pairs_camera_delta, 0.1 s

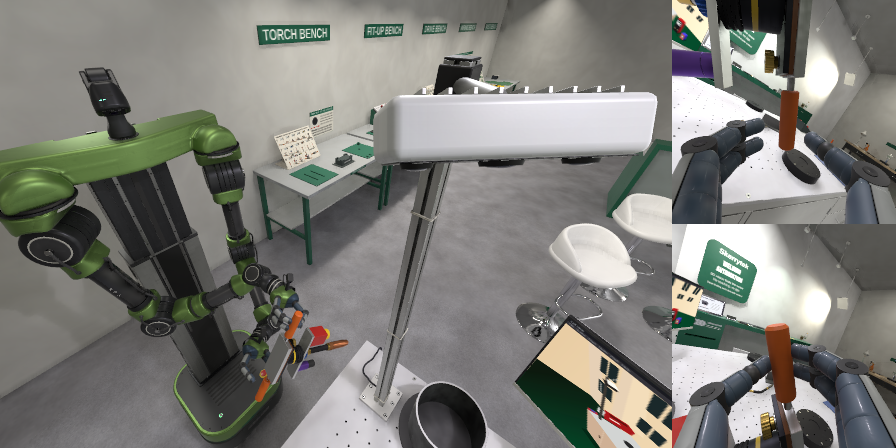R -120 274 773, 35 40 -85, -86 -21 -46, 17, tips 0 -20 144, 12 14 145, -12 15 145. L -235 485 887, 40 41 -82, -84 -18 -51, 43, tips 0 31 145, 12 -29 146, -12 -30 146. Base. Camera 1866, 1 -81 -59

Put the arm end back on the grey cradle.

R: position x=+0 y=-3 z=-2 rotation rx=-0.1 ry=+0.2 rz=-0.2 grip=-15 thumb thumb_x=+0 thumb_y=+31 thumb_z=-16 index index_x=+0 index_y=-21 index_z=-10 middle middle_x=+0 middle_y=-21 middle_z=-9 | L: position x=+0 y=-1 z=+0 rotation rx=-0.1 ry=+0.1 rz=+0.0 grip=+1 thumb thumb_x=+0 thumb_y=+0 thumb_z=+0 index index_x=+0 index_y=+0 index_z=+0 | base forward=+0 left=+0 turn_left=+0.0
